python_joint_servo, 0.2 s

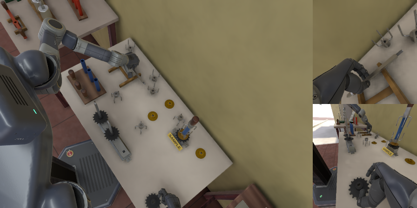R joints 66 53 -91 51 103 -91 -75, 366 -308 788, -51 20 -84, 35 94 0, 25, tips 17 19 106, 17 75 107, 6 44 74, -10 40 66, -21 39 60. L joints 77 68 -122 82 22 -39 64, 470 449 775, -5 17 -98, -95 -30 0, 5, tips 15 -36 124, 23 -56 125, 6 -56 125, -10 -40 61, -21 -39 54. Torso joints 621. Base. Camera 255 -244 1946, 22 33 -92, 94 -33 10
right.servo_j([1.144, 0.925, -1.581, 0.892, 1.799, -1.583, -1.309])
right.gripper.move(0.025)
right.move_thumb(0.017, 0.019, 0.106)
right.move_index(0.017, 0.075, 0.107)
right.move_middle(0.006, 0.044, 0.074)
right.move_ring(-0.010, 0.040, 0.066)
right.move_little(-0.021, 0.039, 0.060)
left.servo_j([1.344, 1.189, -2.134, 1.427, 0.391, -0.682, 1.115])
left.gripper.move(0.005)
left.move_thumb(0.015, -0.036, 0.124)
left.move_index(0.023, -0.056, 0.125)
left.move_middle(0.006, -0.056, 0.125)
left.move_ring(-0.010, -0.040, 0.061)
left.move_little(-0.021, -0.039, 0.054)
torso.move(0.621)
base.move(0.000, 0.000, 0.000)

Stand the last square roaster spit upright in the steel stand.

right.servo_j([1.145, 0.924, -1.581, 0.893, 1.799, -1.583, -1.309])
right.gripper.move(0.026)
right.move_thumb(0.017, 0.018, 0.107)
right.move_middle(0.006, 0.043, 0.074)
right.move_ring(-0.010, 0.041, 0.065)
left.servo_j([1.357, 1.222, -2.125, 1.473, 0.419, -0.706, 1.104])
left.gripper.move(0.000)
left.move_thumb(0.017, -0.054, 0.118)
left.move_index(0.022, -0.049, 0.123)
left.move_middle(0.006, -0.047, 0.121)
left.move_ring(-0.010, -0.040, 0.059)
left.move_little(-0.021, -0.040, 0.053)
